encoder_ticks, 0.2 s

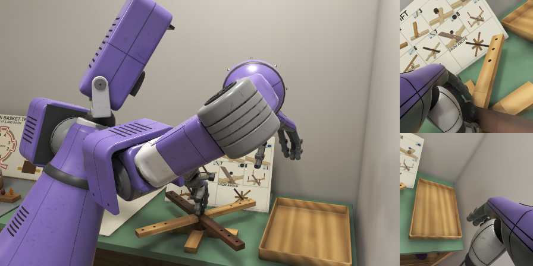R joints 30 119 18 130 99 -62 50, 404 -267 380, 0 0 -100, 100 0 0, 96, tips 15 -12 123, 21 106 124, 4 106 125, -13 107 122. L joints 95 31 -91 117 37 -105 116, 470 89 96, 0 0 -100, -83 -55 0, 40, tips 15 -20 124, 23 -75 125, 6 -75 125, -10 -40 66. Torso joints 443. Base. Camera -340 -862 699, 62 74 -26, 76 -65 0
2391,3397,2256,3531,3178,1338,2620,96,15,-12,123,21,106,124,4,106,125,-13,107,122,3133,2403,1011,3374,2474,853,3364,40,15,-20,124,23,-75,125,6,-75,125,-10,-40,66,443,0,0,2048

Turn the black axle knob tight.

2391,3397,2255,3531,3177,1338,2620,96,15,-12,123,21,106,124,4,106,125,-13,107,122,3133,2402,1010,3374,2474,853,3362,35,15,-24,124,23,-71,125,6,-70,125,-10,-40,66,443,0,0,2048
